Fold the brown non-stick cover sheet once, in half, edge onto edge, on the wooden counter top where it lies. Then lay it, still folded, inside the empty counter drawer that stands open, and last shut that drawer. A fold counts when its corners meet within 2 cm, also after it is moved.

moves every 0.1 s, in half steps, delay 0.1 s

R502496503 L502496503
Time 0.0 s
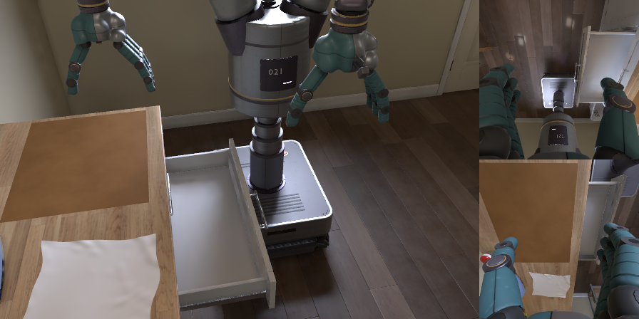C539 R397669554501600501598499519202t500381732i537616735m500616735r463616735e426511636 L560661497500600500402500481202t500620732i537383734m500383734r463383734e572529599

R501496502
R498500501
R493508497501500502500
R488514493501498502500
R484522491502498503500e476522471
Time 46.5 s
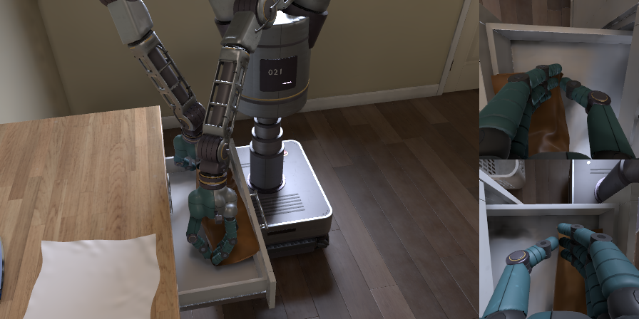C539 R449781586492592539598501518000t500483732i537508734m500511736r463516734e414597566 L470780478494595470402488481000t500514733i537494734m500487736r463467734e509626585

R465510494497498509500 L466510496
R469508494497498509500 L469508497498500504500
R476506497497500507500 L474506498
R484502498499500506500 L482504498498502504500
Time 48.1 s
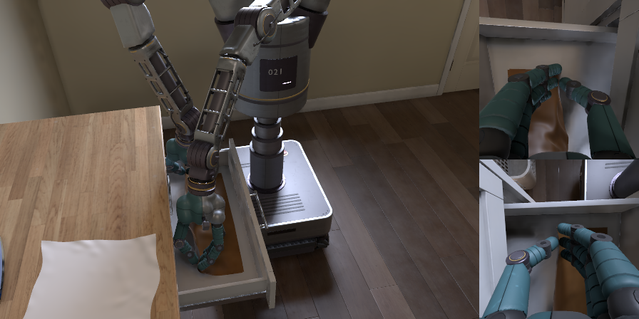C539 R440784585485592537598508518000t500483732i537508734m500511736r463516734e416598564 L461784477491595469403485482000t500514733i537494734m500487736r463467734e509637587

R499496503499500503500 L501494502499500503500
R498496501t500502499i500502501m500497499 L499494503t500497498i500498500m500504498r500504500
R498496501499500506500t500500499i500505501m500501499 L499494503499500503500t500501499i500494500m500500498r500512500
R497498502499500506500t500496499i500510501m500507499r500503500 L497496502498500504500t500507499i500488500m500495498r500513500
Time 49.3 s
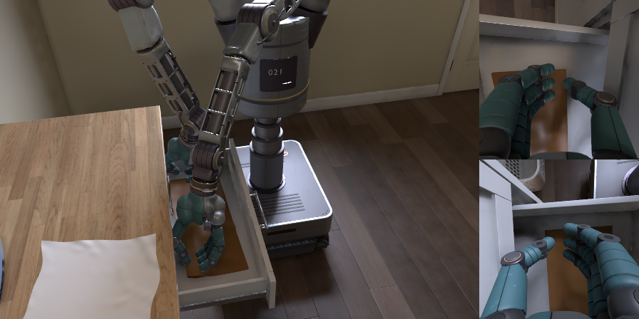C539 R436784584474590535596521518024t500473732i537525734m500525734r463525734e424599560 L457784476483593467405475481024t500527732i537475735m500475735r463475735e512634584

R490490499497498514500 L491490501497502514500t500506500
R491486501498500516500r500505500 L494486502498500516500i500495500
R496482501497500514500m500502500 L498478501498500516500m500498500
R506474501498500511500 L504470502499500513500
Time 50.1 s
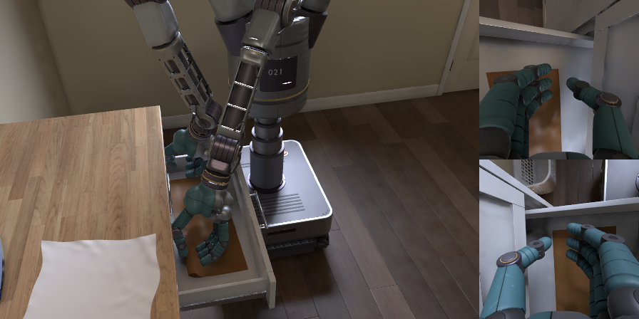C539 R439774585463587532593533518035t500467732i537530734m500530734r463530734e435592556 L460774477469587463410460483035t500533732i537470735m500470735r463470735e526615575

R554446512501500494500t500497500i500503500m500503500r500503500 L561448512501500509500t500497500i500503500m500503500r500503500
R547438512503500493500t500492500i500509500m500509500r500509500 L568450515501500512500t500494500i500506500m500505500r500505500
R537432509504500492500t500488500i500512500m500512500r500512500e484448520 L575456519501502512500m500505500r500505500
R519424504504500492500e471440532 L580466523500502514500t500494500i500506500m500505500r500505500
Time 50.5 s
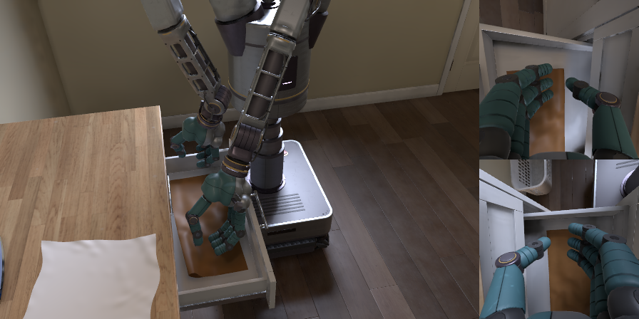C539 R449761586467588533594528519049t500461732i537538734m500538734r463538735e436580559 L474764480463585461413454483026t500529732i537474735m500474735r463474735e548601568

R502420503503502493500 L582474525499500517500t500495500i500506500m500505500r500505500
R489420502503502493500 L584482528499500517500t500495500i500506500m500505500r500505500
R483418499503502491500 L583484527499502520500t500495500i500506500m500505500r500505500e670534495
R477416498504502492500 L584488528499502520500t500495500i500506500m500505500r500505500e673546507
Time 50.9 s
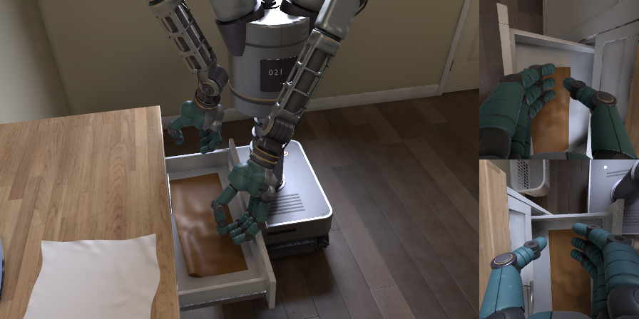C539 R448744586472590533596523519059t500455732i537543735m500542734r463543735e429563569 L490759485455579459418445484015t500523732i537481735m500480735r463480735e579601565

R474414498504500492500 L592492533497502521500t500495500i500506500m500505500r500505500e686558520
R477414498504500492500 L599490533497502524500t500495500i500506500m500505500r500505500e691572534
R479418497503502493500 L584488528497502521500t500495500i500506500m500506500r500505500e671576544
R478428500504502495500 L574494528499502517500t500495500i500505500m500506500r500505500
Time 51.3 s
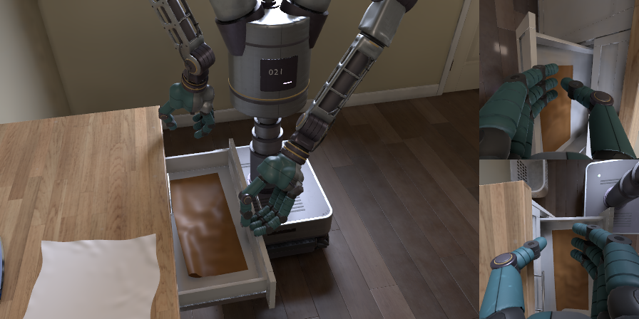C539 R444726585478591534597516519059t500455732i537543735m500542734r463543735e422547585 L508757491445572457426435486003t500517732i537488735m500486735r463486735e614609570

R484444498 L554494519498500516500t500495500m500505500r500506500
R490464499 L538500513t500498499i500502499m500501499r500501499
R496482501503500501500 L517500508499502506500t500497499i500502499m500502499r500502499
L505498504t500496499m500503499
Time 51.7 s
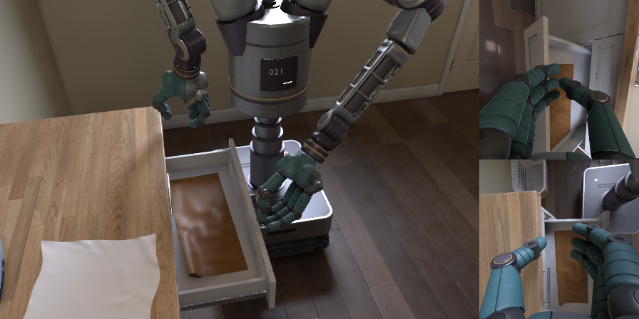C539 R441718585480591535597514519059t500455732i537543735m500542734r463543735e420540592 L516756494440567457430430487000t500514732i537492734m500488735r463490734e631617578

R499498503 L502500503501500502500t500497499
Lr500501500
hold
hold
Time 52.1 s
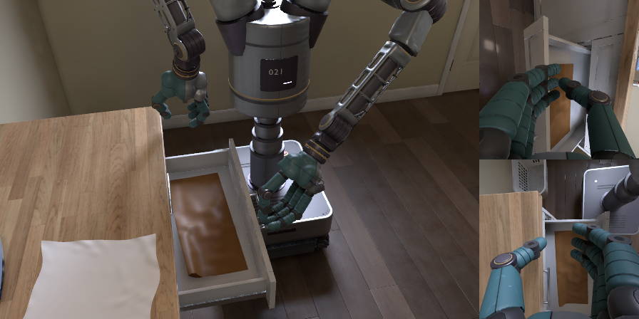C539 R441718585479591536597514519059t500455732i537543735m500542734r463543735e420540591 L517756494440567457431429486000t500513732i537492734m500488735r463491734e632619578

L508508504498500504500
R501498502 L515520504498500508500
L523540506497500514500
R504496502 L531552506497500517500
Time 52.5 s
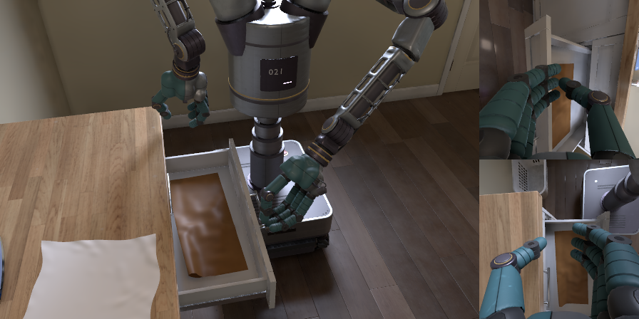C539 R441718585479591536597514519059t500455732i537543735m500542734r463543735e420540591 L519761494437564457434426487000t500513732i537492734m500489735r463491734e639631583

L534568508495500518500
L531574506495498518500
L521580506496498515500e507666589
L511578505497498509500e481632565
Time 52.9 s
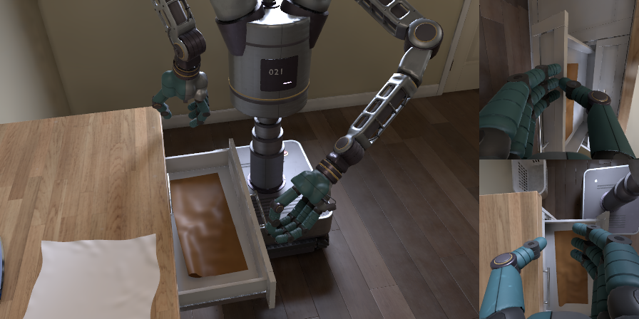C539 R441718585479591536597514519059t500455732i537543735m500542734r463543735e420540591 L524777495430556456442419489000t500513732i537492734m500489735r463491734e646665601

R498498501 L499570503e468600543
L492562503e463572524
L484548501e462546508
L479532497e466530499
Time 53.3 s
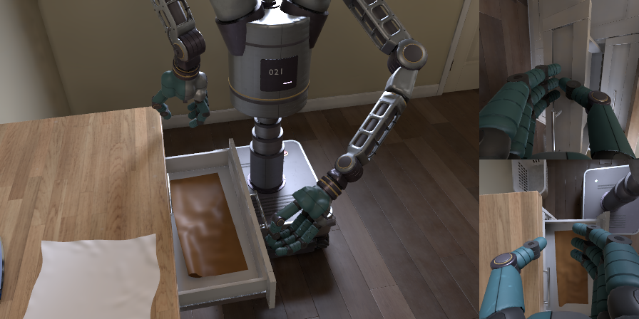C539 R441718585479591536597514519059t500455732i537543735m500542734r463543735e420540591 L523791495428554456444418490000t500513732i537492734m500489735r463491734e639682608

L471516496e468512485
L461504495499498498500e470500477
L445496493m500503499
L434496491m500503499
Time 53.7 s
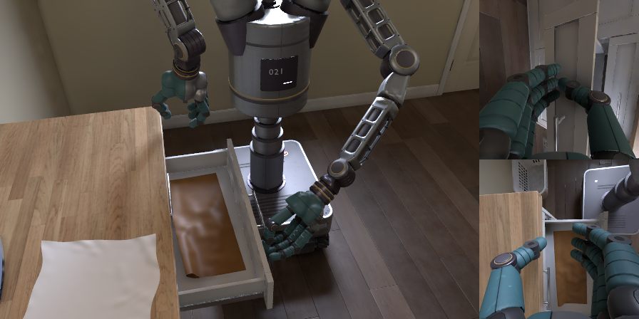C539 R441718585479591536597514519059t500455732i537543735m500542734r463543735e420540591 L516793493429554455444418490000t500512731i537492734m500488735r463491734e634684606

R501498502 L423496489t500501500
L420496488m500503499
L417496488
L417494488
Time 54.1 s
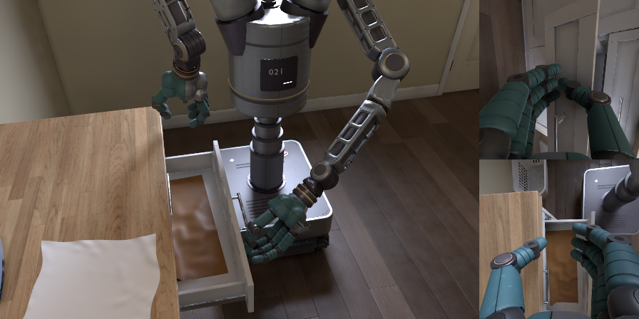C539 R441718585479591536597514519059t500455732i537543735m500542734r463543735e420540591 L500793490429554455444418489000t500512731i537492734m500488735r463491734e622684598

L417494488m500502499
L417494488
L417494488
L418494489
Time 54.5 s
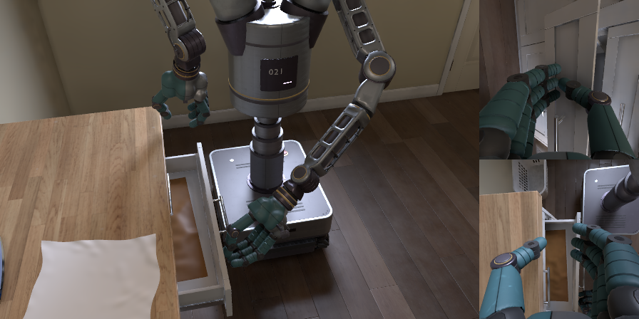C539 R441718585479591536597514519059t500455732i537543735m500542734r463543735e420540591 L483793487429554455444418489000t500512731i537492734m500487735r463491734e609683592

L435494493
L455494497
L471494496
L473494496
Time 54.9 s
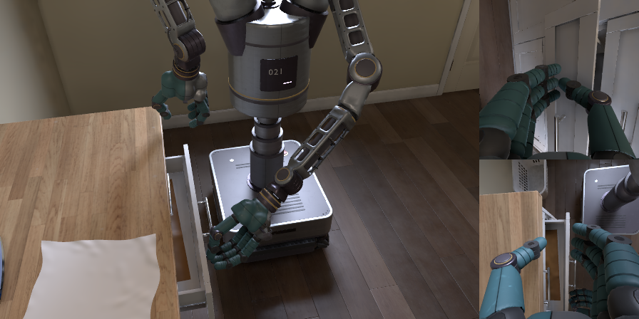C539 R441718585479591536597514519059t500455732i537543735m500542734r463543735e420540591 L472793485429554455444418489000t500512731i537492734m500487735r463491734e599683588

L469494497e462492487
R501496502 L466496496e457488483
L464496497e455486482
L462494497e453486483
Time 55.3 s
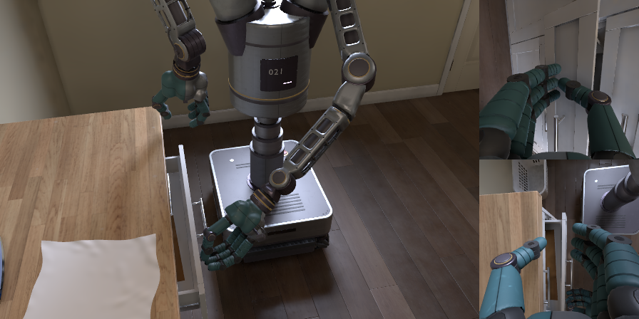C539 R441718585479591536597514519059t500455732i537543735m500542734r463543735e421540591 L467793484429554455444418489000t500512730i537492734m500487735r463491734e593681586

L464496497e451486484
L464496497e452488486
L463494496e450486486
L459494496e441482484
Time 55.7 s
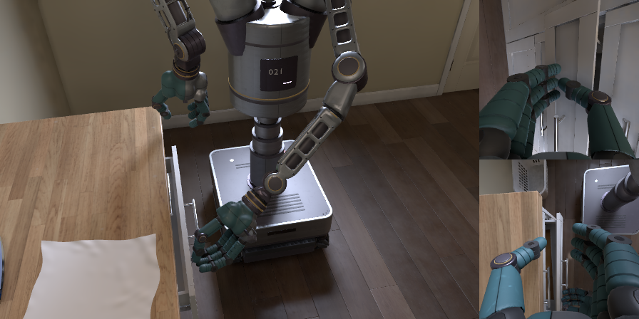C539 R441718585479591536597514519059t500455732i537543735m500542734r463543735e421540591 L459793482429554455444418489000t500512730i537492734m500487735r463491734e585678583

L453494495e431478483
L452494496e428478486
L453494495e425480488
L459494496t500501500e431482493
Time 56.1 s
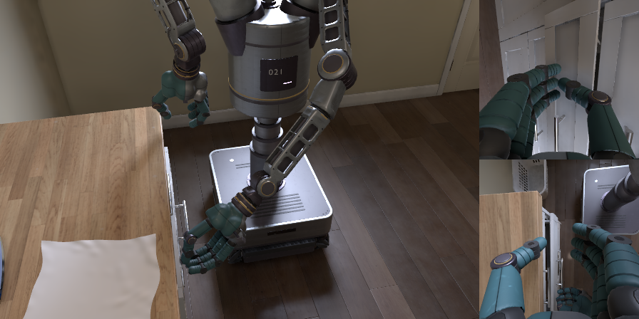C539 R441718585479591536597514519059t500455732i537543735m500542734r463543735e421540591 L450793480429554455444418489000t500512730i537492734m500487735r463491734e572674580

L467494498e439484495
L477492498
L484492498
hold
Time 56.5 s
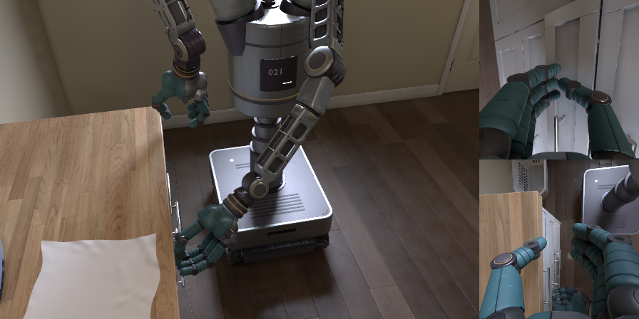C539 R441718585479591536597514519059t500455732i537543735m500542734r463543735e421540591 L445793479429554455444418489000t500512730i537492734m500487735r463491734e564672579

hold
hold
hold
L501494504t500499500
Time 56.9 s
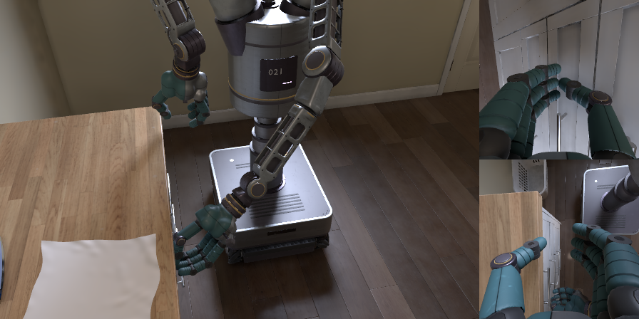C539 R441718585479591536597514519059t500455732i537543735m500542734r463543735e421540591 L445793479429554455444418489000t500513731i537492734m500488735r463491734e564672579

Lm500503499
hold
hold
L498496504
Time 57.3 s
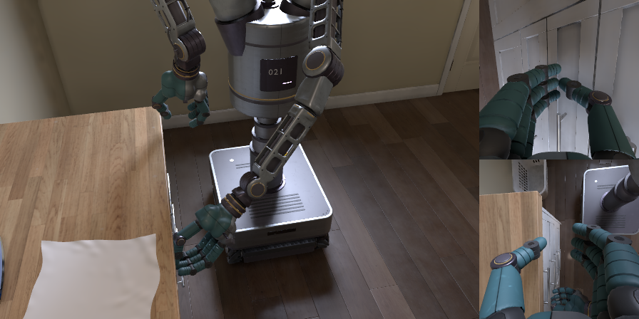C539 R441718585479591536597514519059t500455732i537543735m500542734r463543735e421540591 L444793479429554455444418489000t500513731i537492734m500488735r463491734e564672579

L492496503t500498500e471492500
L491494504e466490499
L491494501e469492501
L494494502m500503499e472494502
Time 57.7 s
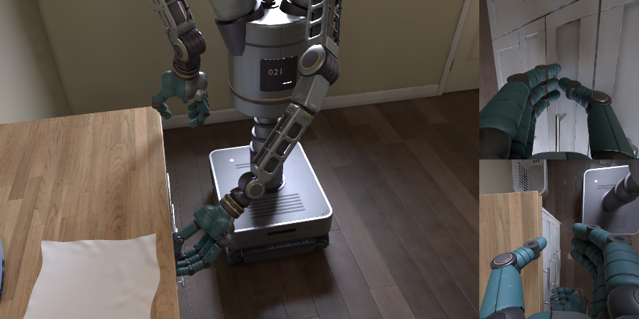C539 R441718585479591536597514519059t500455732i537543735m500542734r463543735e421540591 L442793479429554455444418489000t500513731i537492734m500488735r463491734e560670579

L491496504
L491494504
L491496504e468494502
L488496503e461492502
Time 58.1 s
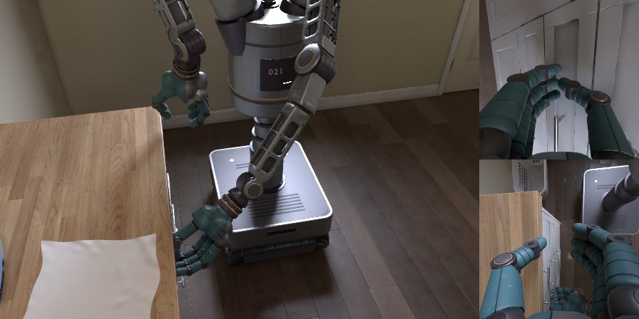C539 R441718585479591536597514519059t500455732i537543735m500542734r463543735e421540591 L441793479429554455444418489000t500511730i537492734m500487735r463491734e556669579

L483496504t500501500e458496506
L483496504502500499500m500504499e460496508
L501494504500500500500i500502500e497504502
L502496506e504508502
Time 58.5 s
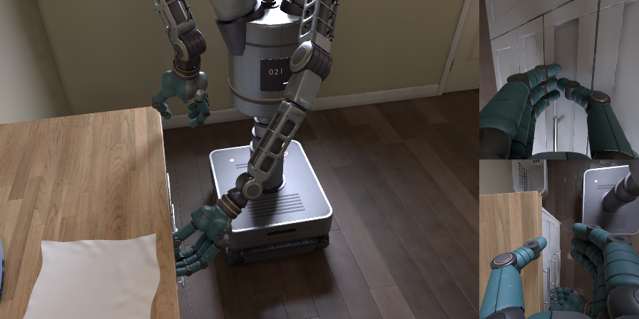C539 R441718585479591536597514519059t500455732i537543735m500542734r463543735e421540591 L441793478429554455444418489000t500510730i537493734m500486736r463491734e554667578

Lt500501501i500499500e496508505
R502496503 Li500499500
L496494505m500505498
hold
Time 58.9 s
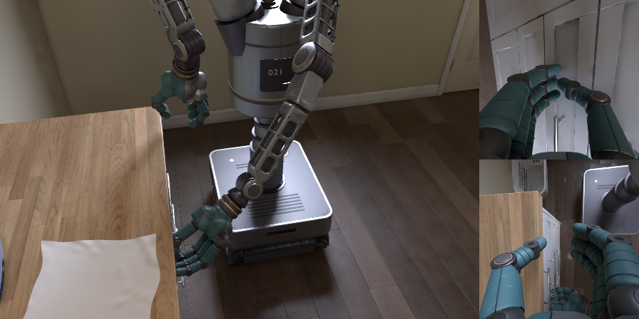C539 R441718585479591536597514519059t500455732i537543735m500542734r463543735e420540591 L441793478429554455444418489000t500510730i537493734m500487736r463491734e555668578

L499494506
L504494507t500501501
L513492508m500504499
L527490511502500499500
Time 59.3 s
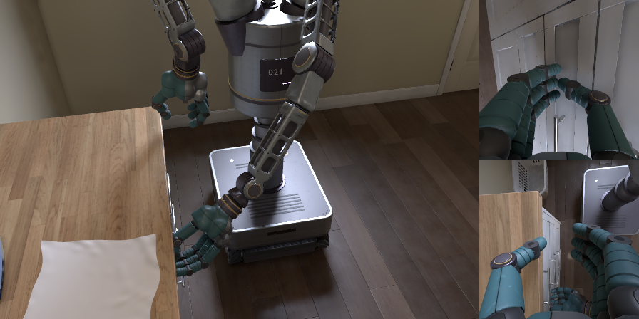C539 R441718585479591536597514519059t500455732i537543735m500542734r463543735e421540591 L442793479429554455444418489000t500512731i537493734m500487736r463491734e557668578

L539488512
L550480517502500499500m500504498
L558472519501500497500t500501500i500499500m500503498e578478484
L557462517501502494500t500507501i500493501m500497499r500493501e569460481
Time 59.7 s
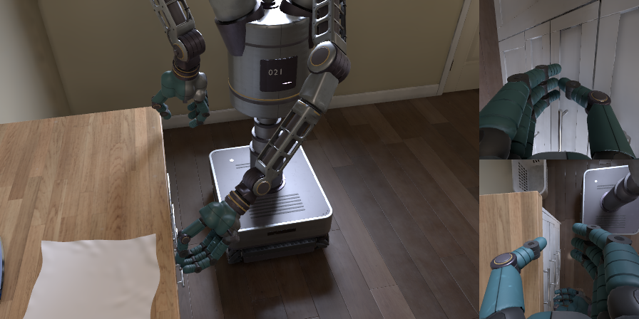C539 R441718585479591536597514519059t500455732i537543735m500542734r463543735e420540591 L452790481431556454442419488000t500512731i537493734m500487736r463491734e573665575

L549456520501502494500t500517501i500482501m500489499r500483501e543432471
L548452521503502493500t500520500i500481500m500483500r500480500e522404464
L553442522502504489500t500517500i500481500m500483500r500483500e513384462
L557432520503504486500i500489500e513376469
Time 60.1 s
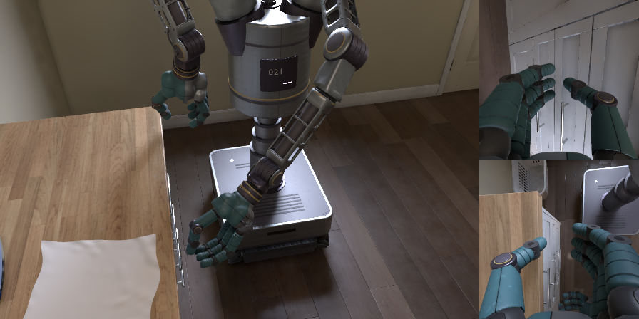C539 R441718585479591536597514519059t500455732i537543735m500542734r463543735e420540591 L463782483434560455438422488030t500530732i537473734m500472735r463472734e578645568

L557432520506502487500e509384477
L552442516506502487500
L539456512505502489500
R501496502 L524470508503502493500
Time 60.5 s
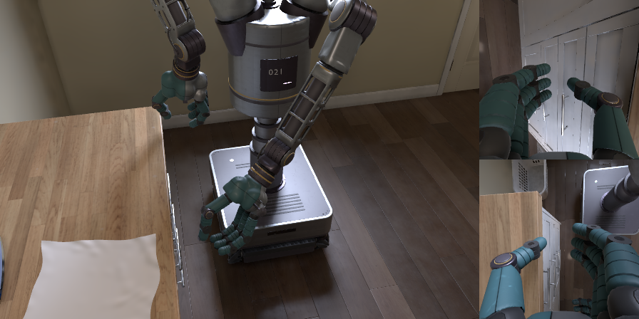C539 R441718585479591536597514519059t500455732i537543735m500542734r463543735e421540591 L475770486439566456432428486039t500535732i537468735m500467735r463468735e578621564

L513484506502502496500
hold
L503494501
hold
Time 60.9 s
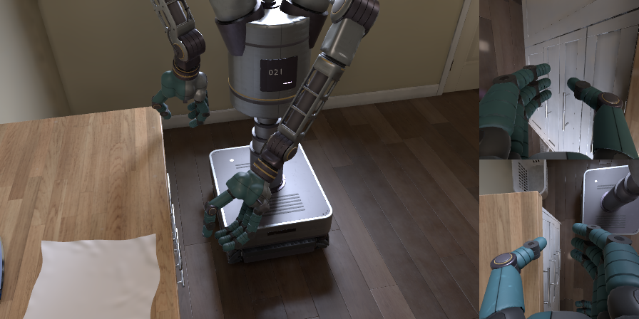C539 R441718585479591536597514519059t500455732i537543735m500542734r463543735e421540591 L476769486440568457430430486039t500535732i537468735m500467735r463468735e579619564

hold
hold
hold
hold
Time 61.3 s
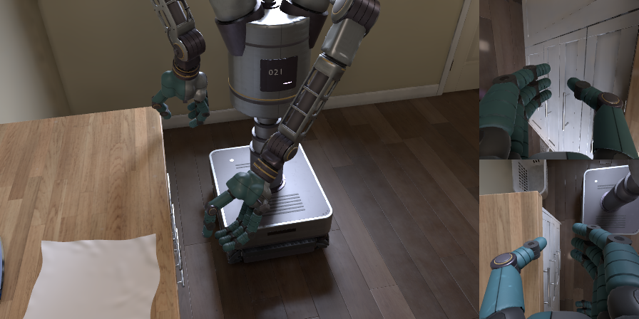C539 R441718585479591536597514519059t500455732i537543735m500542734r463543735e421540591 L477769486440568457430430486039t500535732i537468735m500467735r463468735e579619564

hold
hold
hold
hold
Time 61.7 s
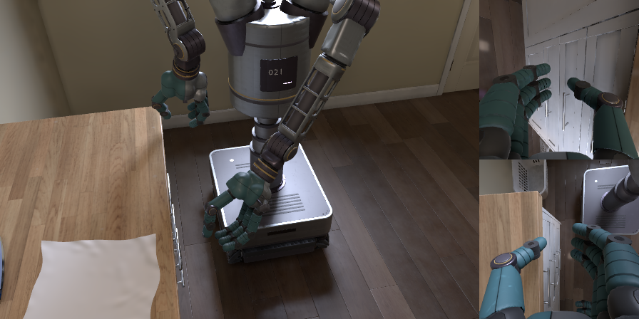C539 R441718585479591536597514519059t500455732i537543735m500542734r463543735e421540591 L477769486440568457430430486039t500535732i537468735m500467735r463468735e579619564

hold
hold
hold
hold
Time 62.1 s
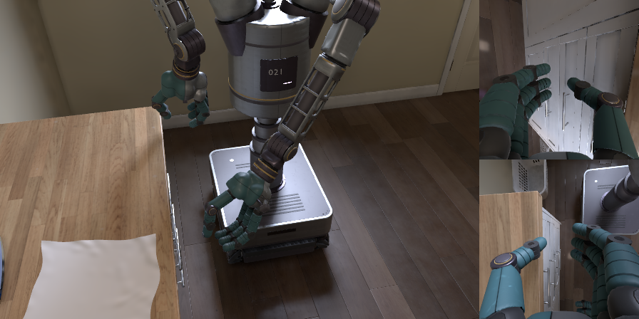C539 R441718585479591536597514519059t500455732i537543735m500542734r463543735e421540591 L477769486440568457430430486039t500535732i537468735m500467735r463468735e579619564

done
